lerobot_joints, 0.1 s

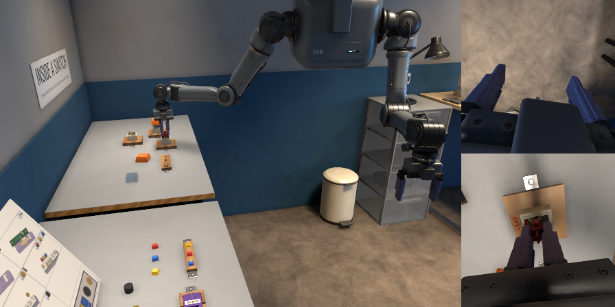R joints -12 26 118 64 -30 -93 -100, -146 -757 72, 0 0 -100, -26 97 0, 17. L joints 11 -1 -7 91 1 -103 6, 495 194 89, 0 0 -100, 0 -100 0, 94. Torso joints 592. Base. Camera 1476 -327 643, -92 -6 -39, -6 100 -2
{"right_j1.pos": -11.6, "right_j2.pos": 26.5, "right_j3.pos": 118.2, "right_j4.pos": 64.2, "right_j5.pos": -30.2, "right_j6.pos": -93.4, "right_j7.pos": -99.8, "right_grip.pos": 19, "left_j1.pos": 11.5, "left_j2.pos": -1.1, "left_j3.pos": -6.9, "left_j4.pos": 91.1, "left_j5.pos": 1.3, "left_j6.pos": -102.7, "left_j7.pos": 5.7, "left_grip.pos": 100, "t1.pos": 592.1, "forward.pos": 0.0, "left.pos": 0.0, "turn_left.pos": 0.0}

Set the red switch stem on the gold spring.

{"right_j1.pos": -11.5, "right_j2.pos": 26.5, "right_j3.pos": 118.2, "right_j4.pos": 64.2, "right_j5.pos": -30.2, "right_j6.pos": -93.5, "right_j7.pos": -99.8, "right_grip.pos": 34, "left_j1.pos": 11.5, "left_j2.pos": -1.1, "left_j3.pos": -6.9, "left_j4.pos": 91.1, "left_j5.pos": 1.3, "left_j6.pos": -102.7, "left_j7.pos": 5.7, "left_grip.pos": 100, "t1.pos": 592.1, "forward.pos": 0.0, "left.pos": -0.1, "turn_left.pos": 0.0}
